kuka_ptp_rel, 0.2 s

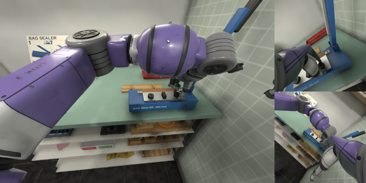R joints 63 145 13 132 -20 48 173, 338 -152 261, 0 -1 -100, 80 60 -1, 96, tips 15 -12 123, 21 106 124, 4 106 125, -13 107 122. L joints 139 12 -92 93 66 -101 106, 579 -16 82, 0 -1 -100, -88 -48 0, 16, tips 16 -25 125, 15 -69 125, 6 -43 72, -10 -40 65. Torso joints 243. Base. Head 22 37. Camera 214 32 338, 74 30 -61, 37 -93 0

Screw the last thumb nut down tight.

R: PTP_REL {A1 0.44, A2 0.08, A3 0.25, A4 -0.49, A5 0.36, A6 0.70, A7 -0.03}
L: PTP_REL {A1 5.44, A2 -6.56, A3 -7.17, A4 -9.42, A5 11.01, A6 -2.89, A7 13.98}
L: GRIP(10.2)
L: SET_thumb({thumb_x 0.1, thumb_y -2.0, thumb_z 0.0})
L: SET_index({index_x 0.0, index_y 1.8, index_z 0.0})
SET_torso({t1 -3.3})
